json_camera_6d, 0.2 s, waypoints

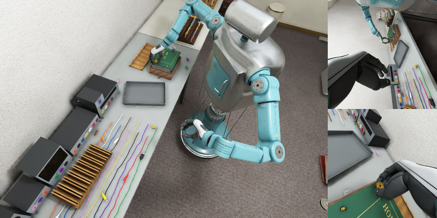R -57 -356 1413, -5 56 83, -99 7 -11, 17, tips 16 30 124, 24 61 126, 6 62 125. L 96 107 909, -71 28 64, 4 93 -36, 15, tips 15 -32 125, 24 -62 125, 6 -62 126. Base. Camera 1110, 5 -55 -83
{"right": {"position": [-0.057, -0.356, 1.413], "rotation": [0.122, 0.828, -0.547, -0.991, 0.075, -0.108], "gripper": 0.017, "thumb": [0.016, 0.030, 0.124], "index": [0.024, 0.061, 0.126], "middle": [0.006, 0.062, 0.125]}, "left": {"position": [0.096, 0.107, 0.909], "rotation": [0.703, 0.230, 0.673, 0.043, 0.931, -0.362], "gripper": 0.015, "thumb": [0.015, -0.032, 0.125], "index": [0.024, -0.062, 0.125], "middle": [0.006, -0.062, 0.126]}, "base": [0.000, 0.000, 0.000]}

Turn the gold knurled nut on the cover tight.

{"right": {"position": [-0.058, -0.356, 1.413], "rotation": [-0.307, 0.781, -0.543, -0.950, -0.281, 0.132], "gripper": 0.002, "thumb": [0.018, 0.044, 0.120], "index": [0.023, 0.053, 0.123], "middle": [0.006, 0.055, 0.122]}, "left": {"position": [0.096, 0.107, 0.909], "rotation": [0.703, 0.230, 0.674, 0.042, 0.931, -0.362], "gripper": 0.015, "thumb": [0.015, -0.032, 0.125], "index": [0.024, -0.062, 0.126], "middle": [0.006, -0.062, 0.126]}, "base": [0.000, 0.000, 0.000]}
